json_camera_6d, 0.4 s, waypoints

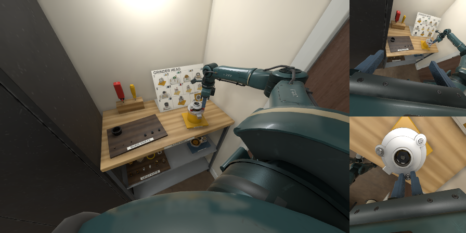R 179 -74 719, 1 74 67, 31 -64 70, 15. L -308 -18 -1, 12 -8 99, 98 -16 -14, 110. Base. Head -38 42. Camera 573, 0 -74 -67
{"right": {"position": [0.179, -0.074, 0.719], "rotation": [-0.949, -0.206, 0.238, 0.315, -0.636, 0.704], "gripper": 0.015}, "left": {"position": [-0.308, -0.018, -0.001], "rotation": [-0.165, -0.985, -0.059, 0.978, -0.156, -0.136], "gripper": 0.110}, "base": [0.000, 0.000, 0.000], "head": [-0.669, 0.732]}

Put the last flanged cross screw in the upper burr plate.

{"right": {"position": [0.179, -0.074, 0.719], "rotation": [-0.949, -0.210, 0.235, 0.315, -0.635, 0.705], "gripper": 0.025}, "left": {"position": [-0.308, -0.018, -0.001], "rotation": [-0.165, -0.985, -0.059, 0.978, -0.156, -0.136], "gripper": 0.110}, "base": [0.000, 0.000, 0.001], "head": [-0.669, 0.732]}
